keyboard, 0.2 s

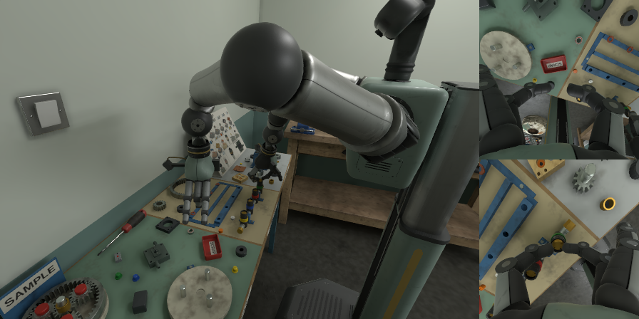R 103 481 840, -11 97 23, 89 0 45, 12, tips 0 -17 129, 23 91 138, 0 12 130, -23 91 138. L -98 382 541, 1 100 -1, 1 1 100, 22, tips 0 21 129, 23 -102 129, 0 -19 131, -23 -102 130. Base. Camera 553, 1 42 91, 100 -3 0

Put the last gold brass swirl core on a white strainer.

R> s2 x12
